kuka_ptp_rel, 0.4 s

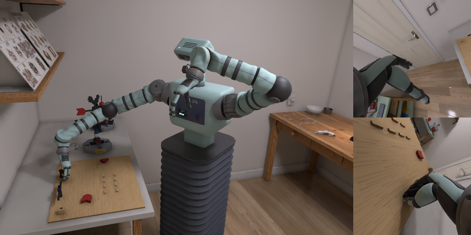R joints 47 54 -51 43 138 -66 -82, 556 -417 22, 19 -7 -98, 34 94 0, 11, tips 13 26 104, 18 50 106, 3 50 105. L joints 117 81 -69 116 130 -108 98, 423 201 500, 0 0 -100, -100 0 0, 81, tips 13 10 103, 18 -89 104, 3 -90 105. Torso joints 298. Base. Camera 1158 757 807, -74 -58 -34, -63 78 4

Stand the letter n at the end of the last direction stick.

R: PTP_REL {A1 1.42, A2 9.21, A3 -3.86, A4 13.44, A5 -0.59, A6 3.72, A7 10.08}
R: GRIP(0.0)
R: SET_thumb({thumb_x -0.5, thumb_y -2.7, thumb_z 1.3})
R: SET_index({index_x 0.5, index_y 0.7, index_z 0.3})
L: PTP_REL {A1 0.13, A2 0.12, A3 0.03, A4 0.09, A5 0.15, A6 -0.08, A7 0.05}
